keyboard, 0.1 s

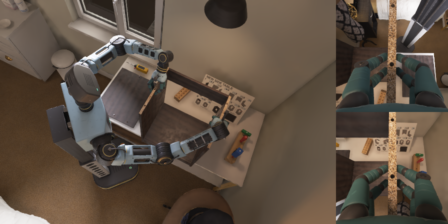R 388 1154 455, 25 82 52, 90 0 -44, 12, tips 19 -13 130, 19 15 131, -19 14 131, -19 -13 131. L 15 1154 645, -24 84 -49, -90 0 43, 11, tips 18 14 130, 19 -14 131, -19 -14 131, -19 13 131. Base. Camera 2448, 7 91 40, 100 -8 0

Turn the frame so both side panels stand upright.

R> z13 thumb 0 -7 1 index 0 6 0 middle 0 7 0 ring 0 -7 0 L> z13 thumb 0 7 1 index 0 -7 0 middle 0 -7 0 ring 0 7 0
